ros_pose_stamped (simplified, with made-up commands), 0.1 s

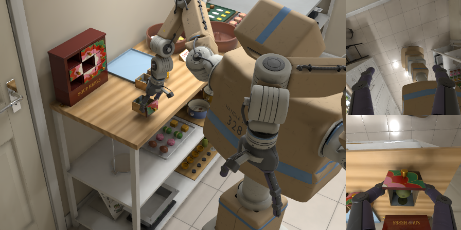R 6 -577 69, 5 -26 -97, 98 19 0, 61, tips 0 -39 146, 0 39 146. L 364 187 457, 0 0 -100, 0 -100 0, 126, tips 0 75 146, 0 -74 147. Base. Camera 927 516 1158, -55 -56 -62, -74 68 4
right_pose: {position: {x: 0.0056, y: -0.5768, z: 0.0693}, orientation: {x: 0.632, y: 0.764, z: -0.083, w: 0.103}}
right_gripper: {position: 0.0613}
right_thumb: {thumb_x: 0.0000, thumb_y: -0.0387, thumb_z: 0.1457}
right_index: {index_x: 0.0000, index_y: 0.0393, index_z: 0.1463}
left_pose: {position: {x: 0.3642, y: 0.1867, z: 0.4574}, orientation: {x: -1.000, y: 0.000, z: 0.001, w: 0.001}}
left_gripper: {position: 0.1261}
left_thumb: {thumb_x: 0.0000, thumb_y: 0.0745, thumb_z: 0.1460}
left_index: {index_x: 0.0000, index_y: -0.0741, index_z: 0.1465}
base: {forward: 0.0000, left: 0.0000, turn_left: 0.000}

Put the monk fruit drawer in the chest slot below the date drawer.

right_pose: {position: {x: 0.0110, y: -0.5844, z: 0.1010}, orientation: {x: 0.629, y: 0.766, z: -0.082, w: 0.106}}
right_gripper: {position: 0.0464}
right_thumb: {thumb_x: 0.0000, thumb_y: -0.0124, thumb_z: 0.1390}
right_index: {index_x: 0.0000, index_y: 0.0013, index_z: 0.1354}
left_pose: {position: {x: 0.3644, y: 0.1871, z: 0.4575}, orientation: {x: -1.000, y: 0.000, z: 0.001, w: 0.001}}
base: {forward: 0.0002, left: 0.0000, turn_left: 0.000}
